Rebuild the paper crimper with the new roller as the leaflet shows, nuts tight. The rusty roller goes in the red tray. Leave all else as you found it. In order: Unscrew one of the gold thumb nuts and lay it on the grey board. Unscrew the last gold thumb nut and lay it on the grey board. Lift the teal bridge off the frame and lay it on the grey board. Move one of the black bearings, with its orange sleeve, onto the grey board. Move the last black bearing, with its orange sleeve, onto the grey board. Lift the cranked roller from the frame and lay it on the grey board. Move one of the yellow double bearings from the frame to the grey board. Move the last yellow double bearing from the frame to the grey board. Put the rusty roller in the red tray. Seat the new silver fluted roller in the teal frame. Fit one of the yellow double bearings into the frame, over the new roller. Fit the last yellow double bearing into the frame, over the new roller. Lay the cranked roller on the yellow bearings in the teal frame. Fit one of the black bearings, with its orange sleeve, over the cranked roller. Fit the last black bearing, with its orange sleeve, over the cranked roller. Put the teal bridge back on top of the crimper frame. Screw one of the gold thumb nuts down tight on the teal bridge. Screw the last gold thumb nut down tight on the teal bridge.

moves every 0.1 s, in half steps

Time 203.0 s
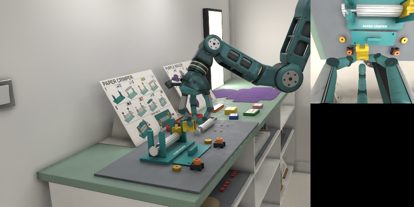C511 R531563507500600500585500553022t500477652i521512652m490506648e605534517

R410464518
R417478515502502502500
R425488514
R439498512502502502500
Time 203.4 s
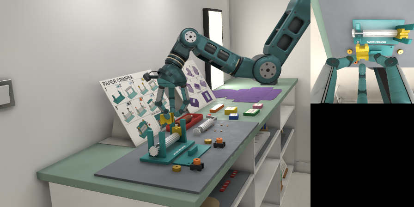C511 R513558511499600501585500552022t500477652i521512652m490506648e589526518

R452502510
R466506507
R479506505
R491506503
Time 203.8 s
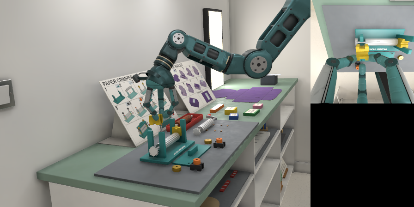C511 R505559512499600501585500552022t500477652i521512652m490506648e584522519

hold
R500500500500500502500
hold
hold
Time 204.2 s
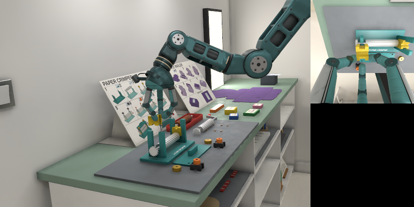C511 R505559512498600501585501552022t500477652i521512652m490506648e584523519

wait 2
R500502498502502502500
R501504496
R501508496502504502500
R500512498
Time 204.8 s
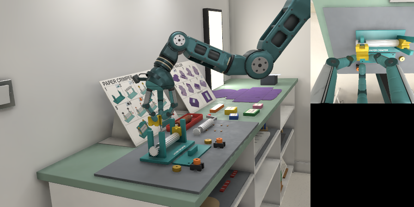C511 R505560512496600502586502551022t500477652i521512652m490506648e585523518

R500518498
R500520500500502500500
R500518500
R500512500
